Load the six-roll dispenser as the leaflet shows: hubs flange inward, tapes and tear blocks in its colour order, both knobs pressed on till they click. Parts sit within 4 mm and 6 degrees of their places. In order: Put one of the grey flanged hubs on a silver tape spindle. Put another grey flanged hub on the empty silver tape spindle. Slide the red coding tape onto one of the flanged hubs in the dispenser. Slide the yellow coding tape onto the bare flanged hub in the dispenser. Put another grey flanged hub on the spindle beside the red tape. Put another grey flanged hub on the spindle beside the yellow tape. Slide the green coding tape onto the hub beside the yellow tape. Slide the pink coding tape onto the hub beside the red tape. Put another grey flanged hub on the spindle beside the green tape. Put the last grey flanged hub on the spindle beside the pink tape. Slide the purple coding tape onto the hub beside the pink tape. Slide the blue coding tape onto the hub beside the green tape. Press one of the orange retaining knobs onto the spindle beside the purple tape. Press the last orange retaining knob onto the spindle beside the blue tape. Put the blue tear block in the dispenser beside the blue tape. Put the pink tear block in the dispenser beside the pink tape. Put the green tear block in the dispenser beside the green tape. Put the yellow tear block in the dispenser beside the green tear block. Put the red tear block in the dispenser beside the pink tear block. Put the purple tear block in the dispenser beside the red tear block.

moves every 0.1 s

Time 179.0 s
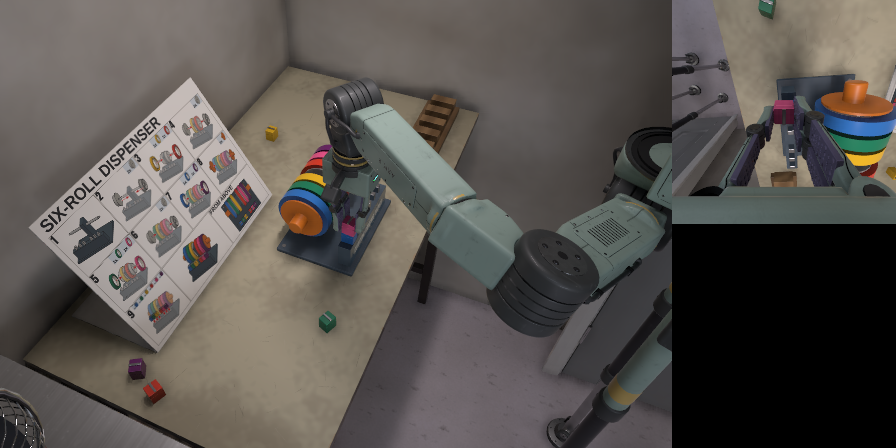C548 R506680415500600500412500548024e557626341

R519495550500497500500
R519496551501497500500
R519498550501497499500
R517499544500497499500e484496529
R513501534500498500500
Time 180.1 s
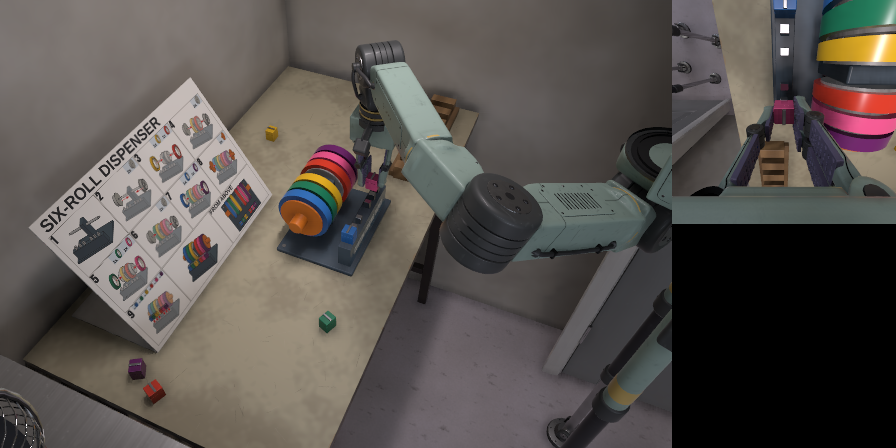C548 R517683446500600500409500541024e545623360

R500501500
R500506500
R500511499501500500500
R500514500
R500514500
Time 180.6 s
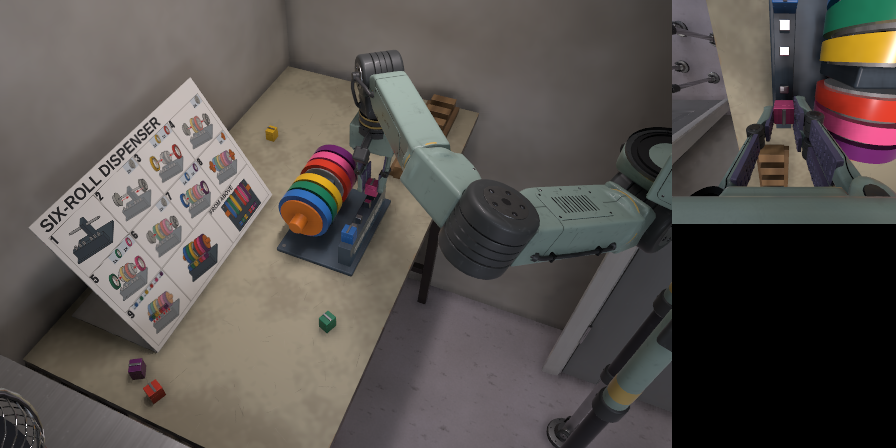C548 R517687446500600501409500541024e545624359

R500514500
R500513500
R500508500
hold
hold
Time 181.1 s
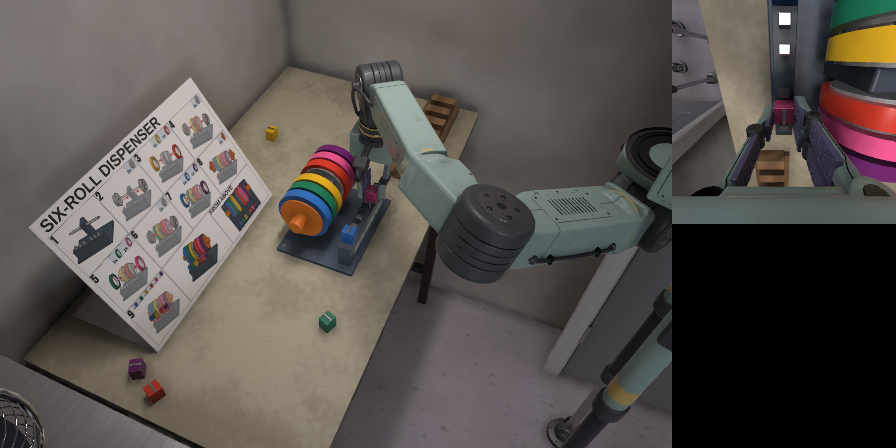C548 R517691446500600501409500541024e544626359

R500501500500500500510
hold
hold
hold
R500492499
